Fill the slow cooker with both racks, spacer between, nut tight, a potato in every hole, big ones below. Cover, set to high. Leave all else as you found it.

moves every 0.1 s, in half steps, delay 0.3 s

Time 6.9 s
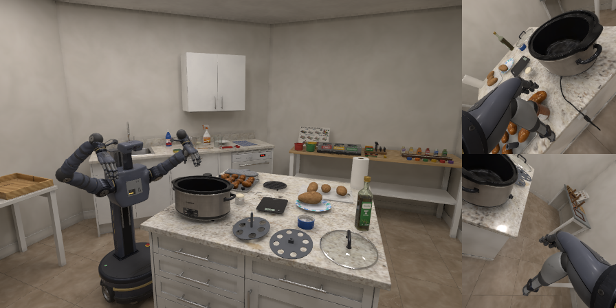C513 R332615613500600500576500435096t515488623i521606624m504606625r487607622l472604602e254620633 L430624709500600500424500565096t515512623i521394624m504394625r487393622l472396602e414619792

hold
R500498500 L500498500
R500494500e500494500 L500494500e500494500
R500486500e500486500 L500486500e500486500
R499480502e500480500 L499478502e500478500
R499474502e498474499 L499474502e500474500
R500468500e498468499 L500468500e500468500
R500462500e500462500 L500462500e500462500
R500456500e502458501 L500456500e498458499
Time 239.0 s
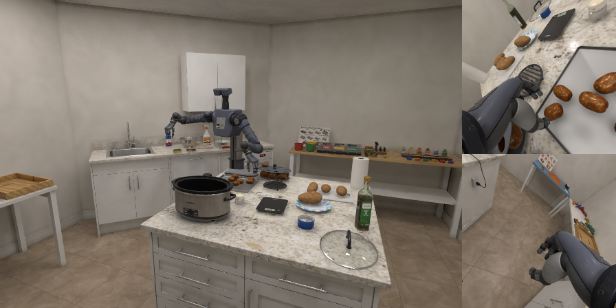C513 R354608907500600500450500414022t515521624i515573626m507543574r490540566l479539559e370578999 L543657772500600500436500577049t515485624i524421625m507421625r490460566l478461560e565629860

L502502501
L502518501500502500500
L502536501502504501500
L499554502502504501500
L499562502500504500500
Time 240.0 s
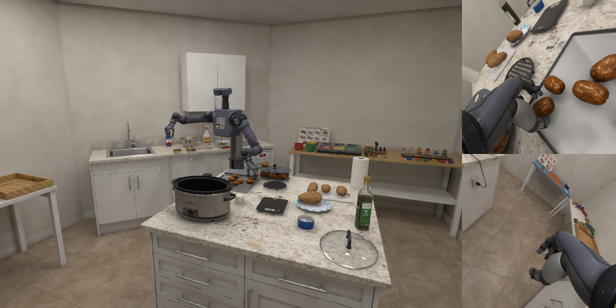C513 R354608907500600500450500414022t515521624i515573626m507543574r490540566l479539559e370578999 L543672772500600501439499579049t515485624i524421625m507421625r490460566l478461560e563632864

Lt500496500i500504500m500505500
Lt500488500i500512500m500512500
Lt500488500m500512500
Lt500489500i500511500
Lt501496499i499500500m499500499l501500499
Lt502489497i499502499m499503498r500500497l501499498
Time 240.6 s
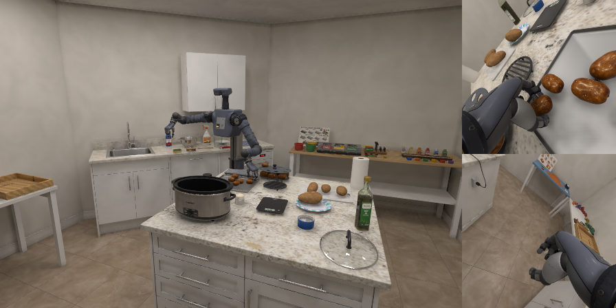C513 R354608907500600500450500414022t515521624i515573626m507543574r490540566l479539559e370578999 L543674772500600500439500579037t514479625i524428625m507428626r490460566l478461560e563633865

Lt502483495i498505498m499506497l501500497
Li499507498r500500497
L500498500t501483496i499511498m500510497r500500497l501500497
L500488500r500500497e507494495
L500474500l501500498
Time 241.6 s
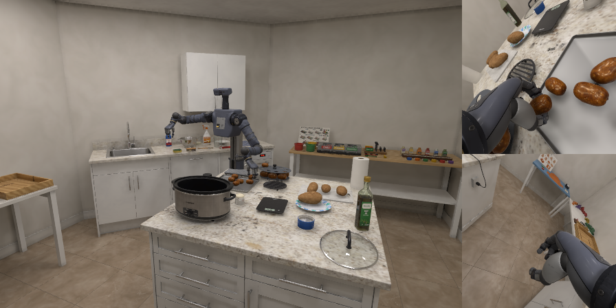C513 R354608907500600500450500414022t515521624i515573626m507543574r490540566l479539559e370578999 L543668772500600500439500579033t515477624i524429625m506429625r490460559l479461554e564631864

hold
Lt501483496r499499499l500499499
hold
L500496500
L502482501500504500500r500498499l500499499
L504462505502508501500
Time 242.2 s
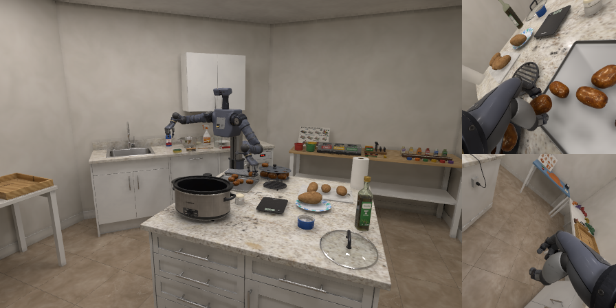C513 R354608907500600500450500414022t515521624i515573626m507543574r490540566l479539559e370578999 L543662772500600500439500579033t515477624i524429625m506430625r490459557l479459552e565630862

L508436509503512502500
L514418515503518502500e534472494
L524414523506530501500e545466503
L532422532510542503500e548468514
L540442542512550503500
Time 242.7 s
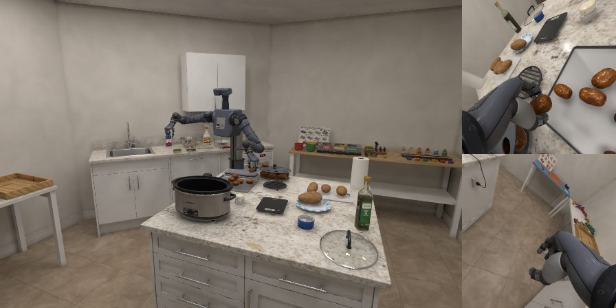C513 R354608907500600500450500414022t515521624i515573626m507543574r490540566l479539559e370578999 L544652773499600502445498583033t515477624i524429625m506429625r490457556l478458551e568628861

L545462547513554501500
L545480549513556501500
L547494550515558502500
L547500550515558502500
L545506549513556501500
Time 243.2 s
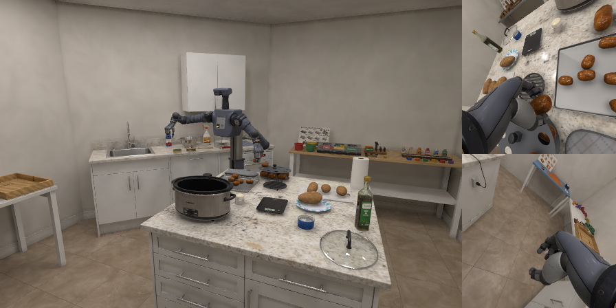C513 R354608907500600500450500414022t515521624i515573626m507543574r490540566l479539559e370578999 L554636784500599512485488598033t514477624i524429625m506429625r490457556l478458550e580621867

L539530544512552500500
L532556537510546499500
L519564523508530498500
L510562510504514498500
L503550502501506498500
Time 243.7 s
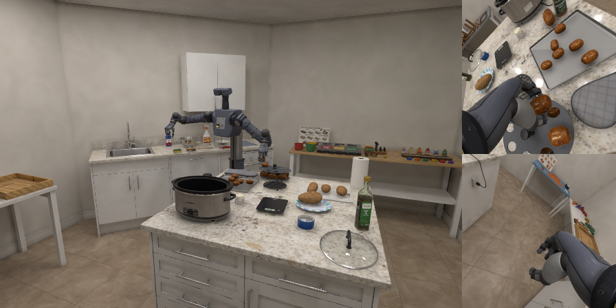C513 R354608907500600500450500414022t515521624i515573626m507543574r490540566l479539559e370578999 L566640797509597522535477591033t514477624i524429625m506429625r490457556l478458550e586618878

L499538502500502500500t500487497i499507498m500507498
L500518500t500496499i500502499m500502499
Lt500501500i500499500m500499500
L500500500t501502500i500498500m500498500
Lt500503500i500497500m500497500
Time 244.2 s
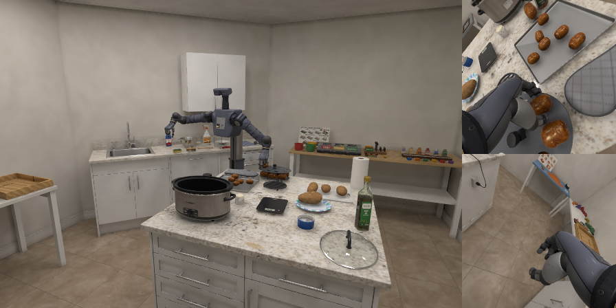C513 R354608907500600500450500414022t515521624i515573626m507543574r490540566l479539559e370578999 L568654800512597523545474586033t514478624i524429625m506429625r490457556l478458550e586620883

Lt500504500i500496500m500496500
L500498500t500504500i500495500m500496500r500502504l500502504
Lr500501503l500501503
Lt501501500r500502507l501502506
Li499500500r500500504l500501502
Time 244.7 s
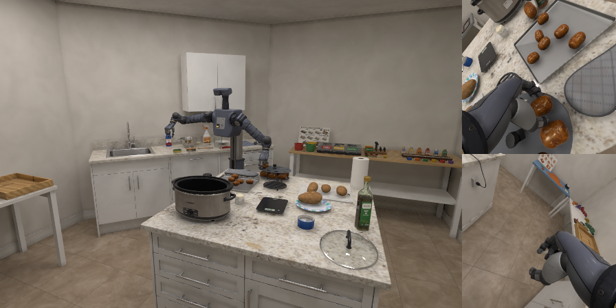C513 R354608907500600500450500414022t515521624i515573626m507543574r490540566l479539559e370578999 L569654800512597523545474586042t514482624i524425625m506425625r490457556l478458551e586620884

L500498500r500500504l501502503
L500482500r500500502l501501503
L496460500r500500502
L485436498500498500500r500500502
L468424495500494500500m500499500r500500502
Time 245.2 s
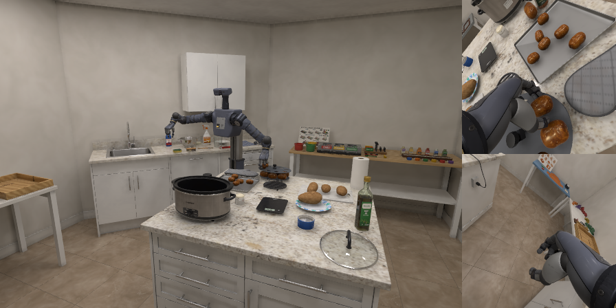C513 R354608907500600500450500414022t515521624i515573626m507543574r490540566l479539559e370578999 L569653800512597523544474586046t515484624i523423625m506423625r490459563l478461556e586620884

L443436490500492500500r500501501l500499501
L420458486500492500500t500501500i500499500r500501501
L405480484499490502500
L399494483499490502500m500499500
L399500483500492500500
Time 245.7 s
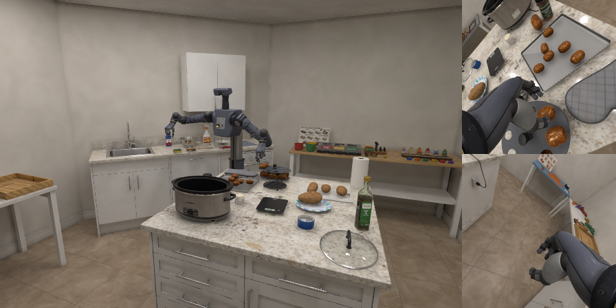C513 R354608907500600500450500414022t515521624i515573626m507543574r490540566l479539559e370578999 L559637798511597523541475588046t515484624i523423625m506422625r490459566l479461559e587617877

L401500484500492500500t500501500i500499500
L400502486499490502500
L401510484499490502500m500499500
L409530486499492502500
L424552488499492502500
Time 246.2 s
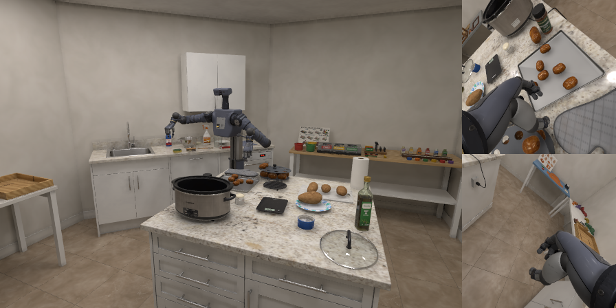C513 R354608907500600500450500414022t515521624i515573626m507543574r490540566l479539559e370578999 L532636794509597524533475591048t515485624i523422625m507421625r490460566l479461559e582615862

L447572492499494502500
L468580495499496502500
L485568498
L493546500
L497524501499500502500
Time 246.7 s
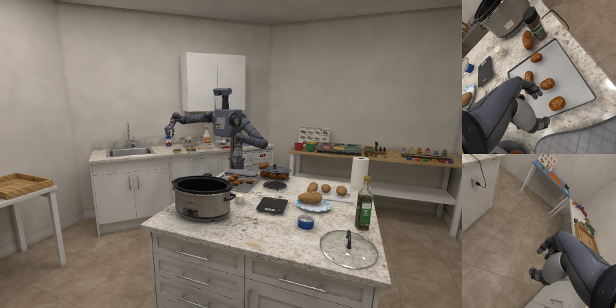C513 R354608907500600500450500414022t515521624i515573626m507543574r490540566l479539559e370578999 L511648791508597524526475593049t515485624i523421625m507421625r490460566l479461560e574616852

hold
hold
hold
L500518500
L500538500
L499554502
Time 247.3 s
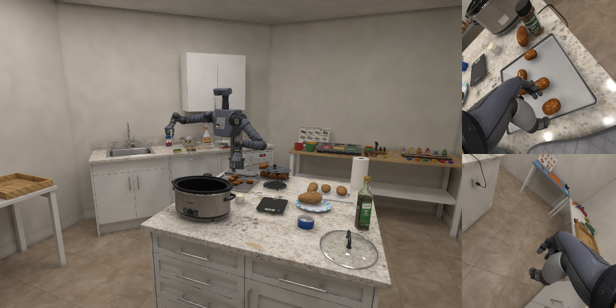C513 R354608907500600500450500414022t515521624i515573626m507543574r490540566l479539559e370578999 L510657790506597524526475593049t515485624i523421625m507421625r490460566l479461560e572620854

L501560503
L501554503
L500540500
L500520500
L500506500
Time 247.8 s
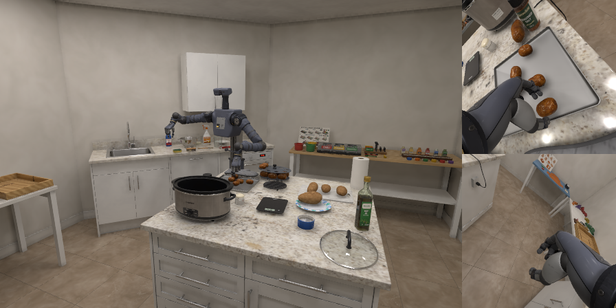C513 R354608907500600500450500414022t515521624i515573626m507543574r490540566l479539559e370578999 L510667790507597524526475593049t515485624i523421625m507421625r490460566l479461560e571623857

hold
Lt500496500i500504500m500505500
Lt500488500i500512500m500512500
Lt500488500m500512500
Lt500489500i500511500
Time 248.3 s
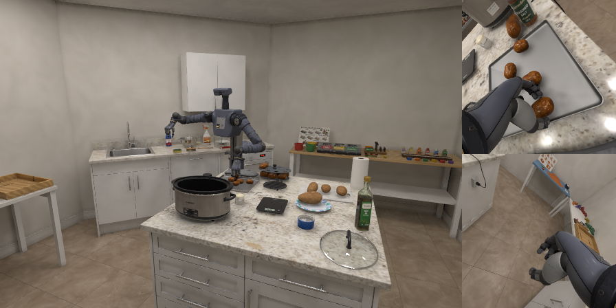C513 R354608907500600500450500414022t515521624i515573626m507543574r490540566l479539559e370578999 L510673791506597524526476593049t515485624i523421625m507421625r490460566l479461560e570625859

Lt501498499i500501499m500501499
Lt501491498i499503499m499504498r500500498l500500498
Lt502484496i499506498m499507497r500500497
Lt502482496i499508498l501500497
L500498500t502482496i499509498m500509497r500500497
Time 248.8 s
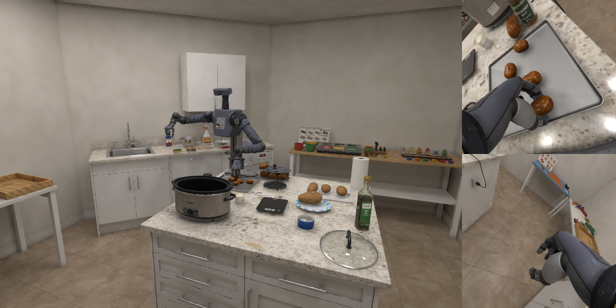C513 R354608907500600500450500414022t515521624i515573626m507543574r490540566l479539559e370578999 L510673791506597524526476593035t514480625i524430626m507430626r490460566l479461560e570625859

L500486500t501483496i499510498r500500497l501499498
L500474500l500500498
L500462500r500500497l500500498
L500454500
L500460500i499509498r500500497l500499498e510484487
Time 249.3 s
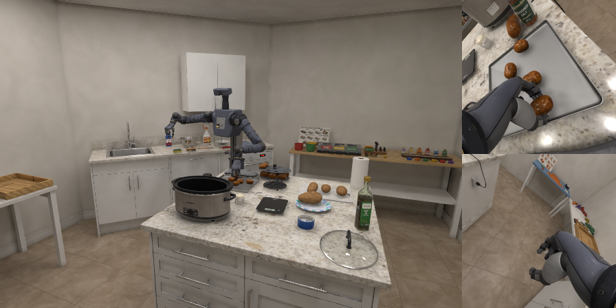C513 R354608907500600500450500414022t515521624i515573626m507543574r490540566l479539559e370578999 L510672791506597524526475593034t515478624i523429625m506430625r490460562l479460556e571624859

L500472500
L500484500500500500500
Lr500499498l500499498
hold
hold
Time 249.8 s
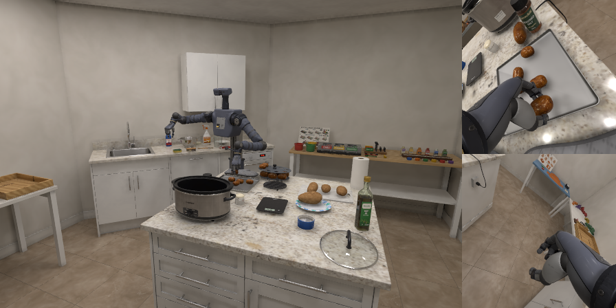C513 R354608907500600500450500414022t515521624i515573626m507543574r490540566l479539559e370578999 L510662791506597523526476593034t515478624i524430625m506430625r490460558l479460553e572621856

L503482502r499499499
L508458502497502501500
L516434505
L524418507497504501500r500498499
L540414514495506501500
